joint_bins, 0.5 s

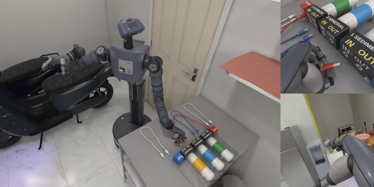R joints 55 55 -17 143 18 -108 106, 495 -315 499, 88 17 -43, 34 -87 35, 96, tips 15 -12 123, 21 106 124, 4 106 125, -13 107 122, -28 104 102. L joints 4 11 24 103 -31 -97 106, 400 545 24, 37 24 -90, 63 -77 6, 3, tips 17 -33 106, 18 -59 108, 6 -45 63, -10 -43 56, -22 -42 51. Torso joints 774. Camera 1071 480 1058, -69 -26 -67, -36 93 1

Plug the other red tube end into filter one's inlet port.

128 128 128 128 128 128 128 255 128 128 128 128 128 128 128 128 128 128 128 128 128 128 128 149 124 130 109 110 108 155 0 128 128 128 128 128 128 128 128 128 128 129 129 128 128 129 128
